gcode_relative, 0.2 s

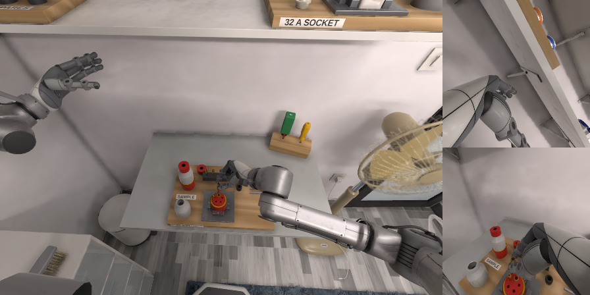R 490 55 184, -18 59 -79, 95 30 0, 1, tips 17 38 134, 18 61 136, 7 49 67, -11 46 60. L 584 396 540, 43 -90 10, -90 -43 -3, 104, tips 9 10 133, 25 -112 135, 7 -113 135, -11 -113 131. Camera 132 10 818, 64 7 -77, 11 -99 0

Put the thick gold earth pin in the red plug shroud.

T1 G91 G1 X0.0 Y0.0 Z-7.8
